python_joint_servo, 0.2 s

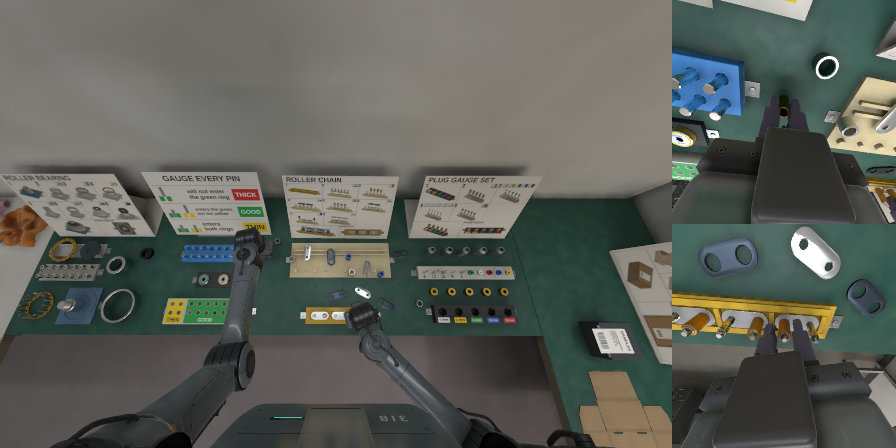R joints -21 13 -43 102 23 -77 7, 201 -77 48, 0 0 -100, 26 -96 0, 24. L joints 5 -1 7 73 7 -77 -13, 439 290 30, 0 0 -100, 0 -100 0, 16. Torso joints 643. Base. Head 0 69. Camera 216 0 950, 36 0 -93, 0 -100 0
right.servo_j([-0.358, 0.226, -0.756, 1.774, 0.401, -1.346, 0.122])
right.gripper.move(0.024)
left.servo_j([0.080, -0.018, 0.120, 1.269, 0.114, -1.349, -0.228])
left.gripper.move(0.016)
torso.move(0.643)
base.move(0.000, 0.000, 0.000)
head.move(0.000, 1.198)

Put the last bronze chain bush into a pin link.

right.servo_j([-0.352, 0.248, -0.779, 1.815, 0.419, -1.380, 0.129])
left.servo_j([0.060, -0.018, 0.107, 1.325, 0.121, -1.386, -0.224])
left.gripper.move(0.009)
